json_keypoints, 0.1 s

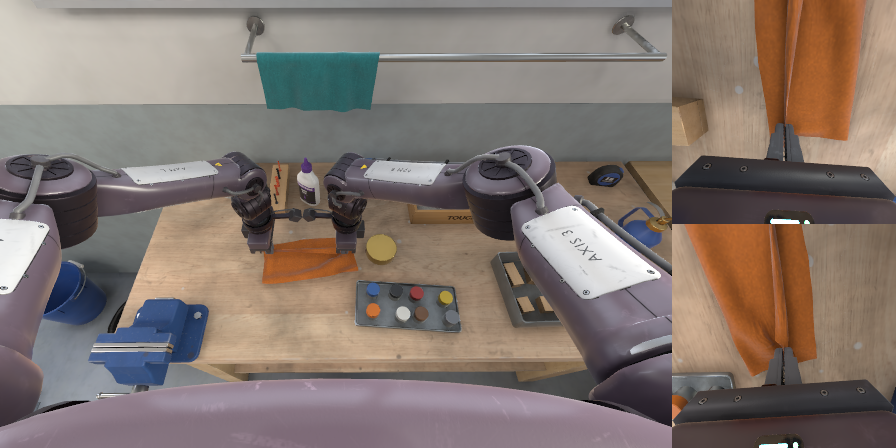R 527 -22 23, 0 1 -100, 100 0 0, 2. L 526 180 22, 0 0 -100, -100 0 0, 2. Base. Head 0 56. Camera 129 1 738, 55 0 -83, 0 -100 0
{"right": {"points": [526.7, -23.2, 143.2, 515.7, -22.3, 23.2, 537.4, -22.3, 23.2]}, "left": {"points": [526.5, 180.1, 142.4, 515.0, 180.0, 22.4, 537.0, 180.0, 22.4]}, "base": [0.0, 0.0, 0.000], "head": [-0.001, 0.978]}

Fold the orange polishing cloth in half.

{"right": {"points": [522.6, -24.7, 156.2, 512.3, -26.2, 36.2, 532.3, -25.9, 36.1]}, "left": {"points": [520.2, 179.7, 155.2, 509.6, 180.4, 35.3, 529.6, 180.8, 35.2]}}
